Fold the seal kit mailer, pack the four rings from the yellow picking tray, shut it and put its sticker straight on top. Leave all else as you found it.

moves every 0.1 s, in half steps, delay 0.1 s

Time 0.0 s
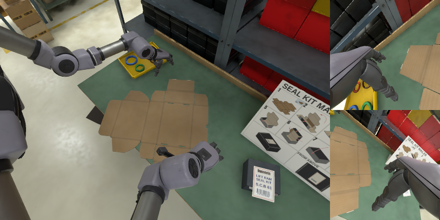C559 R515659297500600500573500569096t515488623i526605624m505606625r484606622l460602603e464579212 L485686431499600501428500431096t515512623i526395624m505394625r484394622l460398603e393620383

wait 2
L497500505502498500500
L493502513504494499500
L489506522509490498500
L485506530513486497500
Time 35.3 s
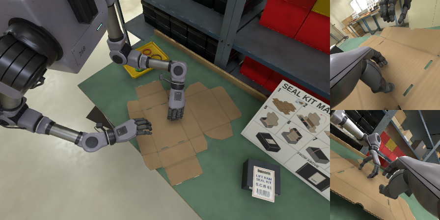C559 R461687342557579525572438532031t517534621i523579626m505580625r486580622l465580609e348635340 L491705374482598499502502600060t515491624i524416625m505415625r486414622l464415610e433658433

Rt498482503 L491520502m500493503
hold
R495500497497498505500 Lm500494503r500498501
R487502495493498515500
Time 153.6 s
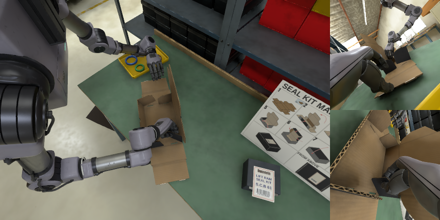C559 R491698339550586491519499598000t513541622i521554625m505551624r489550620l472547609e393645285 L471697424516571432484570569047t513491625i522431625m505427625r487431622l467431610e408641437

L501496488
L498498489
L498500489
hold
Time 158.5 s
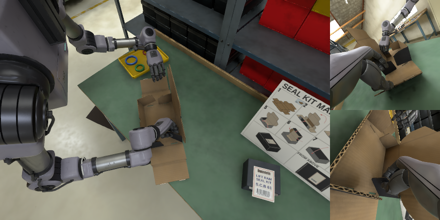C559 R491698339550586491519498598000t513541622i521554625m505551624r489550620l472547609e393645285 L473687417510589456480545587037t515482625i523429626m505429625r487429622l467429610e393642437

Lt502486497
hold
Lt501501501
Lt501506503
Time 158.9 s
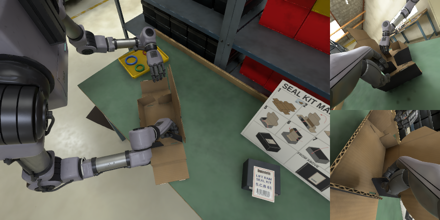C559 R491698339550586491519499598000t513541622i521554625m505551624r489550620l472547609e393645285 L473687416510589455480546586018t516463621i523429626m505429625r487429622l467429610e394642436

Lt501509504i500501500m500501501r500501500
L499512512500504500500t500516504i500497500m500497500r500497500l499497500
L509516537504512501500t500522504i501494500m500494500r499494500l499494500
L510530547504512501500t499527503i501491500m500491500r499491500l498492500
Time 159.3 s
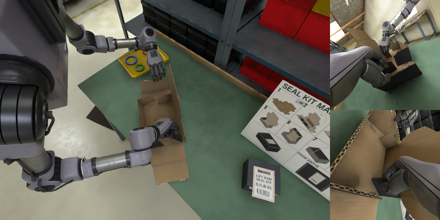C559 R491698339550586491519499598000t513541622i521554625m505551624r489550620l472547609e393645285 L473688418509589455482546587026t518470623i523428626m505428625r487428622l467428610e398641438

L503546542t499515500
L494556529t499504499
L496558511t499497499
L501544484
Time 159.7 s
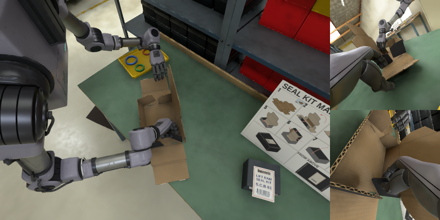C559 R491698339550586491519499598000t513542622i521554625m505551624r489550620l472547609e393645286 L474697425507589455486546588053t516489625i523421626m505421626r486421622l465421610e404641439

L506520454
L507506438
L508502436
L506502444
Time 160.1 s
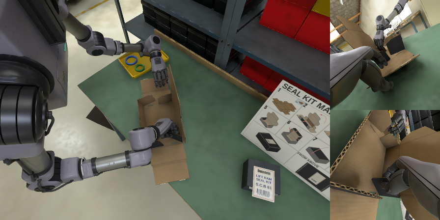C559 R491698339550586491519499598000t513541622i521554625m505551624r489550620l472547609e393645286 L476702416507589456486545588050t515485624i523421626m505421626r486421622l465421610e405644432

L503502456
L503494468
L501480478
L499470485
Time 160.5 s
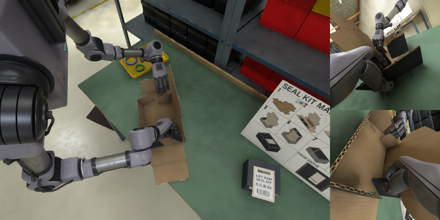C559 R491698339550586491519499598000t513541622i521554625m505551624r489550620l472547609e393645286 L477701407507590456485544588053t515488624i523421626m505421626r486421622l465421610e403646428

L499468487t500496500
L500460480t500494500
L503450466t500493500
L504446452t500491500
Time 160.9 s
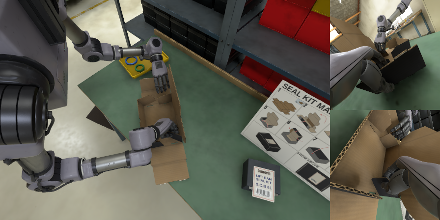C559 R491698339550586491519499598000t513541622i521554625m505551624r489550620l472547609e393645285 L478693404507590457485544589056t515492624i523421626m505421626r486421622l465421610e400646427

L506452442t501492500i500502500m500502500r500501500l500501500
L508460434t501490500i500504500r500505500l501504500
L509474430r501506500
L496466460496502501500t501495500i500502500r500504500
